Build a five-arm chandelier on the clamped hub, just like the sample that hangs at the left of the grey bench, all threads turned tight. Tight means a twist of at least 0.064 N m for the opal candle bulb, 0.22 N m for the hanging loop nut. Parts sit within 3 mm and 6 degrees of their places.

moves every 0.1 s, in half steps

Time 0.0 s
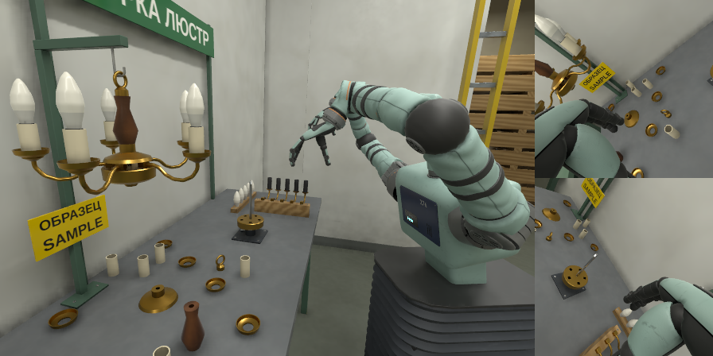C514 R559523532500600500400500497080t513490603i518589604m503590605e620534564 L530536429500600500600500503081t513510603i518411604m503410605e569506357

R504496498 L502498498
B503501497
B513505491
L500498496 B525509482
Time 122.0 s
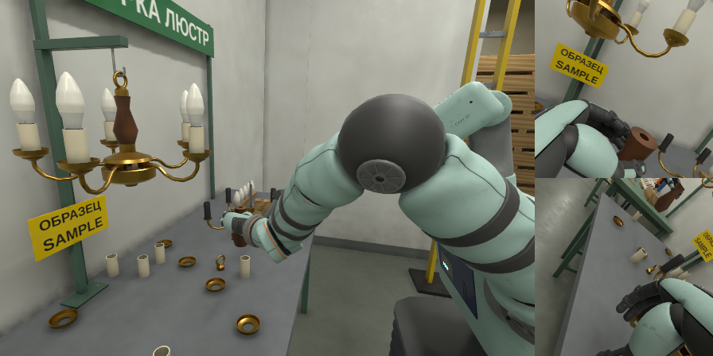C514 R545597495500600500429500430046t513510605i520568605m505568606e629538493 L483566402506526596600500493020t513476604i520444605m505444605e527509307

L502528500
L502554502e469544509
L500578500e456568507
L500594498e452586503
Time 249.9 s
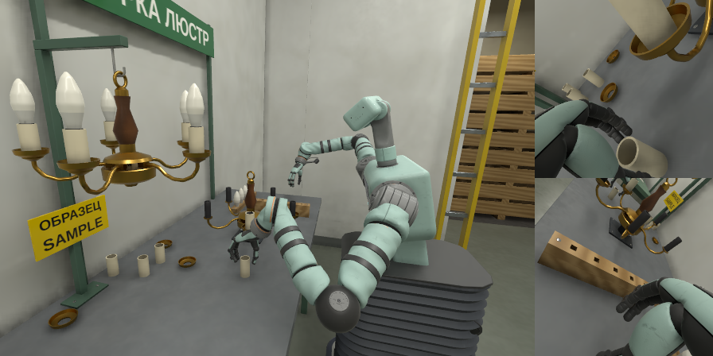C514 R542597599500600500428500430046t513510605i520568605m505568606e625538597 L484614432500600500595500470044t512489605i520433606m505432606e538602365

L502508498e505510506
hold
hold
Lt500497500i500503500m500504500
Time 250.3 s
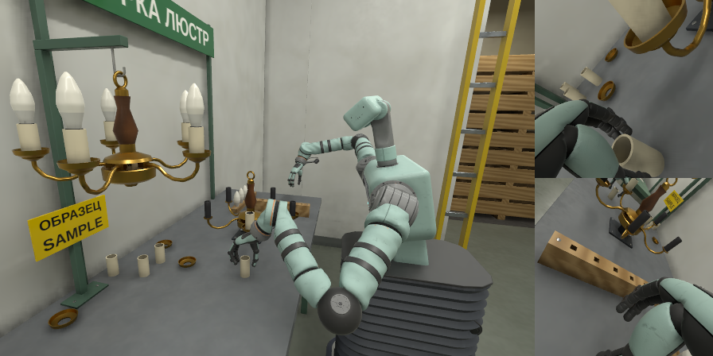C514 R542597599500600500428500430046t513510605i520568605m505568606e625538597 L484615432500600500595500470044t512489605i520433606m505432606e539603366

Lt500491500i500509500m500509500
Lt500496500i500504500m500504500
Lt501494499i500503499m500503499
Lt500499500i500503500m500503500
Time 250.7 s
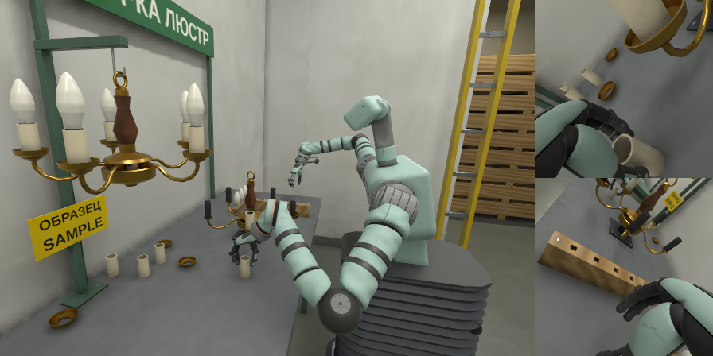C514 R542597599500600500428500430046t513510605i520568605m505568606e625538597 L484615432500600500595500470031t513482604i520439605m505438605e539603366

Lt500496500i500505500m500506500
Lt500497500m500505500
Lt500496500i500503500
Lt500498499
Lt500493499i499503499m500504499
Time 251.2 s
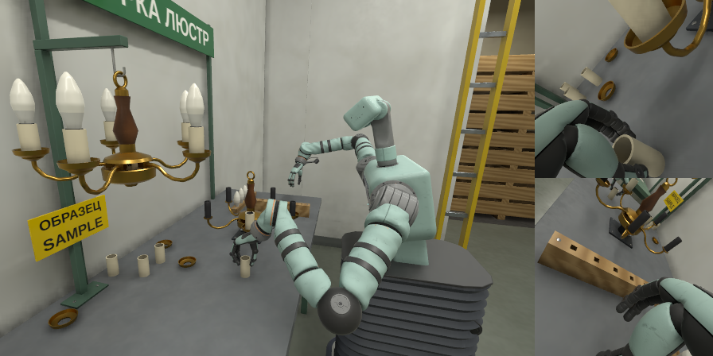C514 R542597599500600500428500430046t513510605i520568605m505568606e625538597 L484615432500600500595500470026t513481605i520443606m505442606e539603366

Lt501489498i499505499m500506498
Lt501489498
Lt501488498i499506499m500507498
L502492500
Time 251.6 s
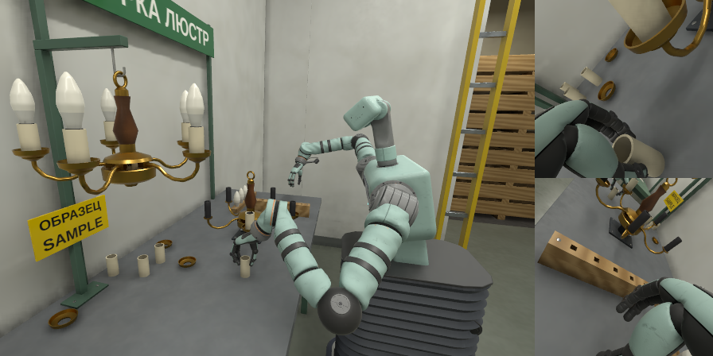C514 R542597599500600500428500430046t513510605i520568605m505568606e625538597 L484615432500600500595500470024t513480604i520444606m506443606e539603366

L502486500
L502480498t501489497
L502474498t501490498i500505499m499505498
L502474498t501491498i500504499
